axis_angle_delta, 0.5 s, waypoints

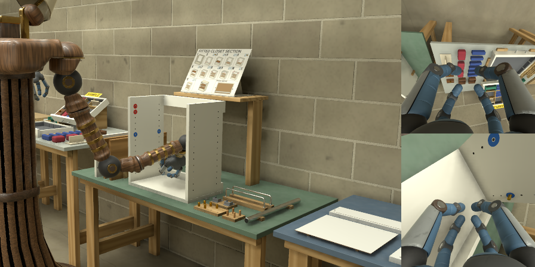R 666 -333 90, 24 68 -70, 96 -7 27, 28, tips 0 -23 178, 24 0 179, 0 24 179, -24 -1 179. L 498 600 463, 38 15 -91, -65 74 -15, 49, tips 0 35 179, 35 0 179, 0 -34 179, -35 0 179. Base. Camera -1244 -1973 726, 79 59 -16, 60 -80 2

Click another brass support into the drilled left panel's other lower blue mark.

right position: -15.7 -11.5 -1.7; rotation: -0.87 -0.49 0.01 28.8; thumb: 0.0 -0.1 0.0; index: 0.0 0.0 -0.1; middle: 0.0 0.0 -0.1; ring: -0.1 0.0 0.1
left position: 0.0 0.0 0.0; rotation: 0.97 0.01 0.23 0.1; gripper: 4.9; thumb: 0.0 0.0 0.0; index: 0.0 0.0 0.0; middle: 0.0 0.0 0.0; ring: 0.0 0.0 0.0
base: 0.0 0.0 0.0
